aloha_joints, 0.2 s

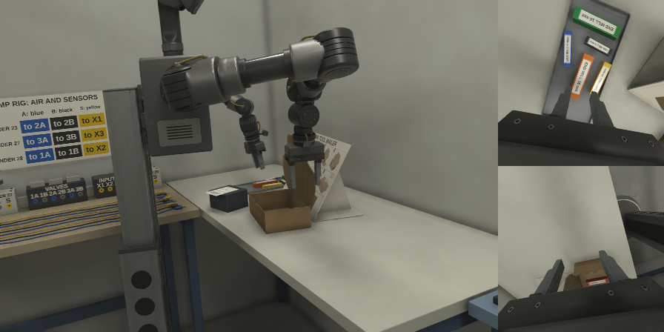R joints 101 23 -113 126 -66 -3 98, 405 -142 198, 0 7 -100, -100 -5 0, 66. L joints 92 83 -121 103 -52 -13 -52, 396 588 106, 20 7 -98, 35 -93 1, 34. Torso joints 885. Base. Camera 46 -1415 540, 14 97 -21, 98 -16 -7
[1.608, 1.444, -2.104, 1.796, -0.916, -0.228, -0.910, 0.31, 1.758, 0.394, -1.964, 2.205, -1.145, -0.057, 1.715, 0.60, 0.885, 0.000, 0.000, 0.000]

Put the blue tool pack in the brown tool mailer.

[1.622, 1.356, -2.138, 1.548, -0.888, -0.100, -0.950, 0.31, 1.762, 0.394, -1.962, 2.207, -1.146, -0.053, 1.717, 0.60, 0.883, 0.000, 0.000, 0.000]
